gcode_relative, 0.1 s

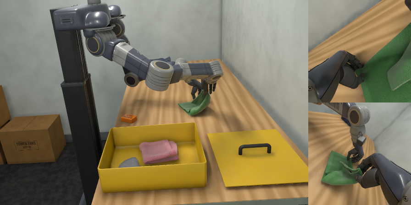R 532 -24 118, 0 28 -96, 1 96 28, 2, tips 18 41 122, 22 58 125, 4 58 124, -13 53 122, -28 55 109. L 515 135 15, -9 -2 -100, -95 -31 9, 16, tips 16 -36 121, 21 -65 124, 4 -68 124, -13 -67 121, -28 -70 110. Base. Camera 325 -1381 639, -4 93 -38, 100 1 -8

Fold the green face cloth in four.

T1 G91 G1 X0.0 Y0.0 Z0.0 A0.0 B0.0 C0.0 S0.0
T2 G91 G1 X-0.8 Y0.1 Z-0.1 A-0.2 B0.3 C0.0 S0.0
T2 M100 (middle) 0.0 1.2 0.4
T2 M100 (ring) 0.0 1.7 0.0
T2 M100 (little) 0.9 2.4 0.0
